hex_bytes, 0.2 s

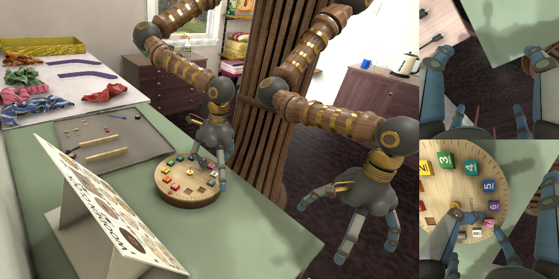R 63 539 677, 0 100 0, 97 0 26, 40, tips 0 -30 179, 140 0 163, 0 30 179, -135 0 166. L 412 497 406, 0 100 0, -87 0 50, 195, tips 0 110 179, 110 0 179, 0 -110 179, -110 0 179. Base. Camera 603, 6 54 84, 99 -10 0

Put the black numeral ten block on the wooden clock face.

84A7CF7777FE803855B668007C18008148007E680083B8007B98007CC800800800800800800000800800800800800800800800800800800800800800800
